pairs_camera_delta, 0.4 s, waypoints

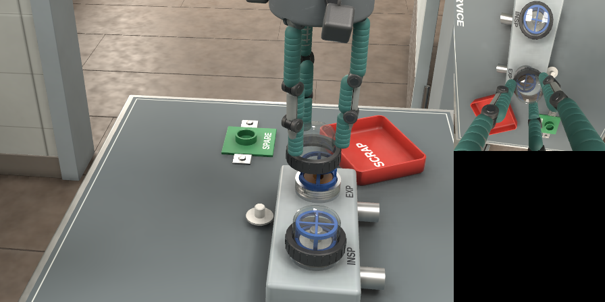R 94 -21 736, 2 84 54, -71 39 -58, 45. Camera 505, -2 -84 -54

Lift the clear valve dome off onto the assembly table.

position x=-74 y=+20 z=-29 rotation rx=+0.1 ry=+2.6 rz=+1.7 grip=-10
